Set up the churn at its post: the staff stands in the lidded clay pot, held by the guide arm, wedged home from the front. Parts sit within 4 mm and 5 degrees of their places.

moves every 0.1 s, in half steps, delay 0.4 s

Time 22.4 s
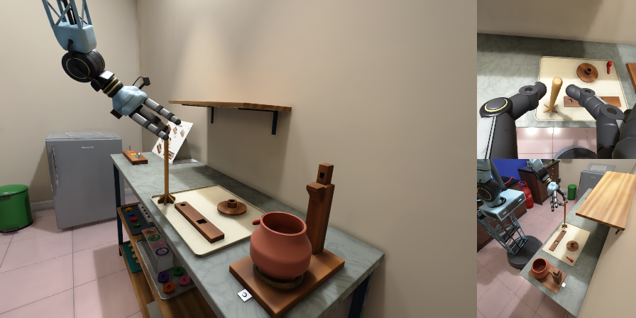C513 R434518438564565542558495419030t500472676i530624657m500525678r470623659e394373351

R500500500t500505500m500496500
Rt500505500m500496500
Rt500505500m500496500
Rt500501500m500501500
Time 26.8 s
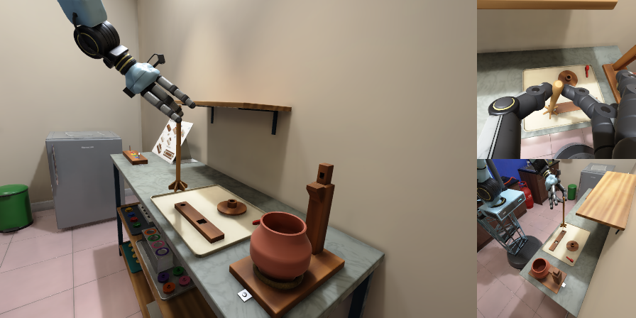C513 R451500428570565530543495410010t500483675i530600675m500516677r470604673e389367335

R579464430500518500500
R577466429500516500500
R577468429498516499500
R577470426498514499500
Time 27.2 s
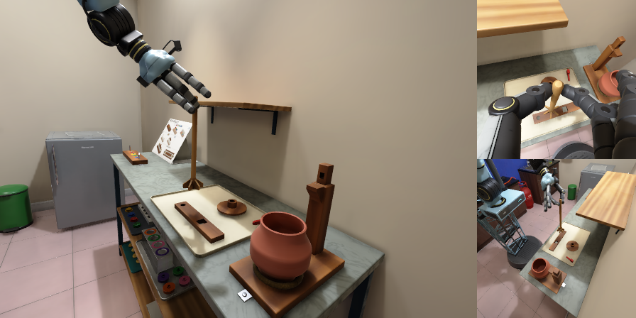C513 R469492413573565519529495404010t500483675i530600675m500516677r470604673e387365324

R578472425501514498500
R577474426501514498500
R576476424500514500500
R576480424498514499500
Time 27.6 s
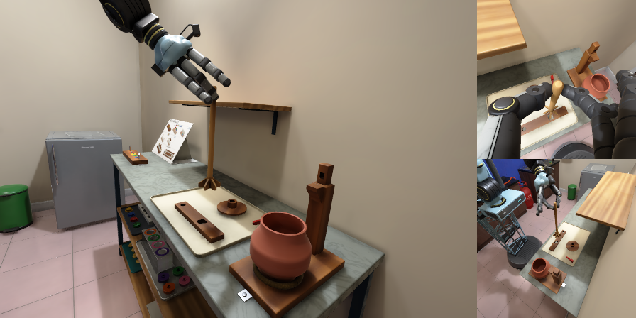C513 R485485398575565511519495402010t500483675i530600675m500516677r470604673e385364318

R576484421498512499500
R574488422498512499500
R574492422500512500500
R572496423501512498500
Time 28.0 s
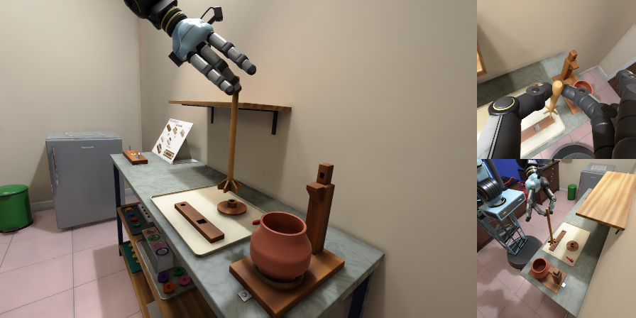C513 R500480383576565504510495401010t500483675i530600675m500516677r470604673e385363314

R564500430501510498500
R556502439500510500500
R545502451498508499500
R537504460498506499500
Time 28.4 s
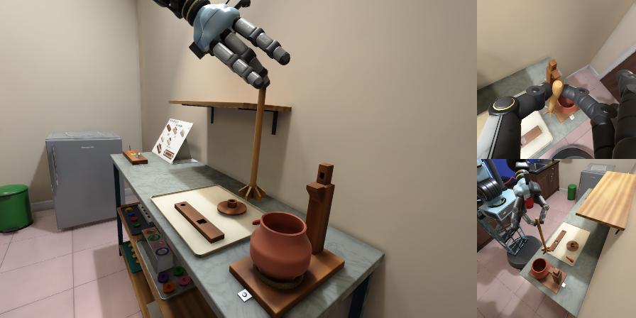C513 R513479369576565499503495400010t500483675i530600675m500516677r470605673e387364314

R526504469
R517502478501504498500
hold
R504500498
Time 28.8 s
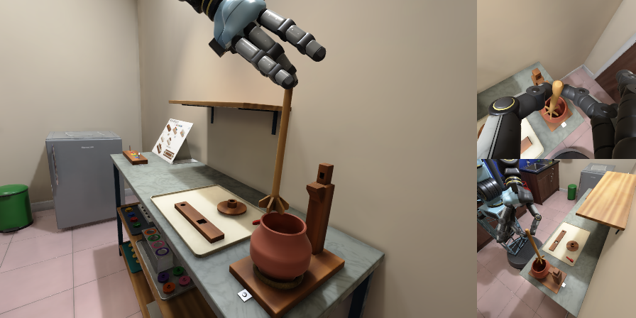C513 R524480357576565494497495400010t500483675i530600675m500516677r470605673e391364315

R500500500
hold
hold
hold
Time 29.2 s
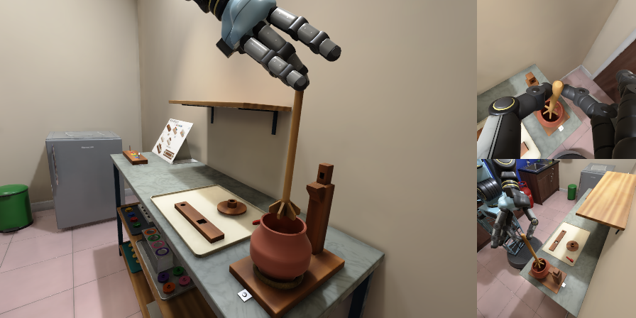C513 R527480353576565493495495400010t500483675i530600675m500516677r470605672e393364316

R500526500
R501554498
R503580499
R501586498
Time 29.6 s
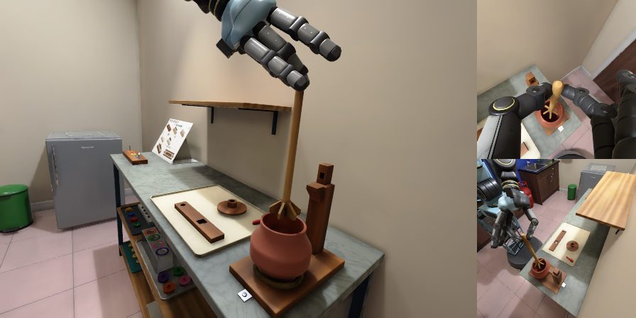C513 R527480353576565493495495400010t500483675i530600675m500516677r470605672e394364316

R499588497
R499586497
R501576498
R501562498
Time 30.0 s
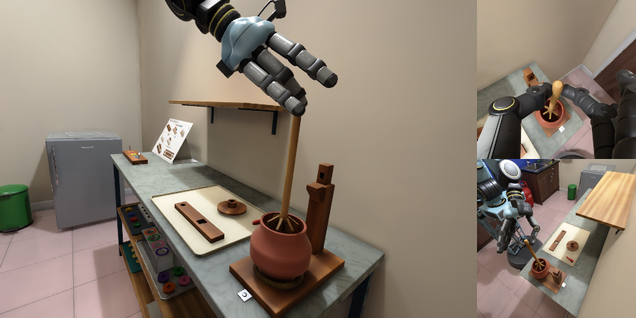C513 R528491353576565493495495400010t500483675i530600675m500516677r470605672e399366320

R500538500
R498518499
R500506500
R498506499
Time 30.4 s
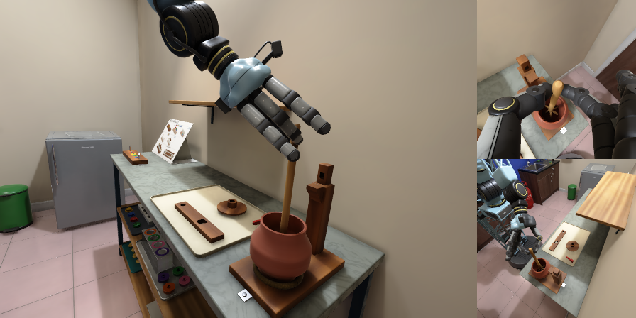C513 R528508353576565493495495400010t500483675i530600675m500516677r470605672e411370327

R500506500
R500504500
R500504500
R500504500
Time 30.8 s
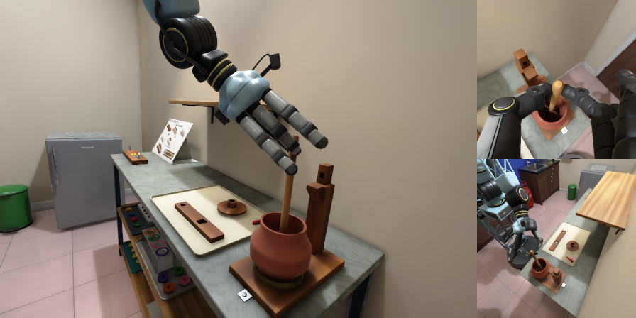C513 R528512352576565493495495400010t500483675i530600675m500516677r470605672e416372330

R500506500
R500504500
R500506500
R500506500t500515494m500477490r500502498
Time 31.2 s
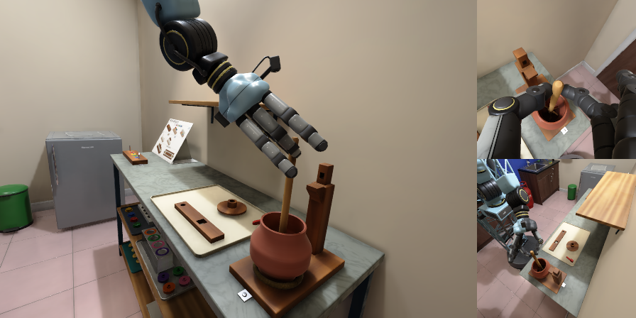C513 R528513352576565493495495400010t500483675i530600675m500516677r470605672e417372330

Rt500505498m500492497r500501499
R498506499499500497500t500499500m500500501r500501500
Rm500501500
Rt500499500r500503498
